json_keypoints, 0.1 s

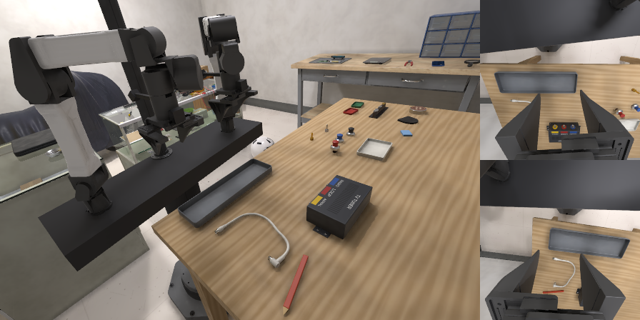R 246 -120 1029, -2 0 -100, 7 100 0, 75. L 249 114 1027, 2 1 -100, 1 100 1, 73. Camera 759 -407 1289, -58 63 -52, 78 61 -13
{"right": {"points": [248.2, -119.8, 1149.1, 242.5, -167.0, 1029.2, 249.0, -72.2, 1029.1]}, "left": {"points": [246.3, 113.3, 1147.4, 249.5, 160.7, 1027.7, 248.8, 67.2, 1027.2]}}

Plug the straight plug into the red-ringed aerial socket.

{"right": {"points": [248.4, -122.3, 1148.4, 242.0, -169.8, 1028.6, 249.2, -75.1, 1028.3]}, "left": {"points": [246.9, 112.8, 1146.7, 249.9, 157.9, 1027.1, 249.1, 69.4, 1026.4]}}
